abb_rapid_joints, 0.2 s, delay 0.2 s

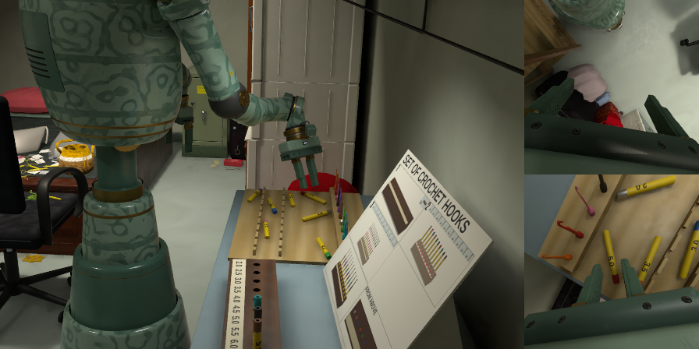R joints 25 -1 -21 60 20 -111 -33, 447 -226 50, 0 -42 -91, -100 2 0, 30. L joints -6 3 -8 109 46 -125 53, 300 211 83, 0 0 -100, 0 100 0, 110. Torso joints 500. Base. Camera -597 -1326 566, 59 74 -31, 78 -62 2
T_ROB_R: MoveAbsJ [25.2,-0.8,-21.5,59.8,20.3,-110.7,-32.6], vmax, fine, tool0;
T_ROB_R: g_MoveTo 29.6;
T_ROB_L: MoveAbsJ [-6.5,3.1,-8.3,108.7,45.7,-124.8,52.7], vmax, fine, tool0;
T_ROB_L: g_MoveTo 110.0;
Set_torso [500.5];
Set_base [0.0,0.0,0.0];

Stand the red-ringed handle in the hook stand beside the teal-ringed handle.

T_ROB_R: MoveAbsJ [27.0,-0.2,-23.9,53.0,19.3,-103.8,-33.8], vmax, fine, tool0;
T_ROB_R: g_MoveTo 22.6;
Set_base [0.0,0.1,0.0];
